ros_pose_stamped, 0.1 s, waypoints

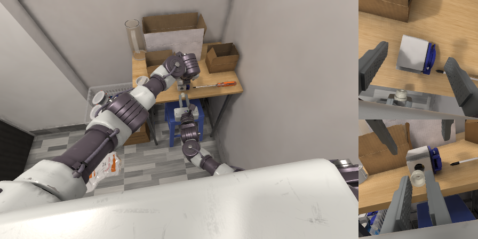R 608 -108 772, 100 -3 0, -3 -100 0, 21. L 679 -121 813, 54 -2 -84, -3 -100 1, 92. Camera 120 -11 1410, 48 -8 -87, -16 -99 0
right_pose: {position: {x: 0.6078, y: -0.1076, z: 0.7716}, orientation: {x: 0.707, y: -0.011, z: 0.707, w: 0.009}}
right_gripper: {position: 0.0215}
left_pose: {position: {x: 0.6794, y: -0.1207, z: 0.8125}, orientation: {x: 0.960, y: -0.011, z: 0.279, w: 0.006}}
left_gripper: {position: 0.0922}

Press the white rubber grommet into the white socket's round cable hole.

right_pose: {position: {x: 0.6276, y: -0.1109, z: 0.7656}, orientation: {x: 0.708, y: -0.011, z: 0.706, w: 0.010}}
right_gripper: {position: 0.0000}
left_pose: {position: {x: 0.6788, y: -0.1217, z: 0.8127}, orientation: {x: 0.960, y: -0.012, z: 0.279, w: 0.006}}
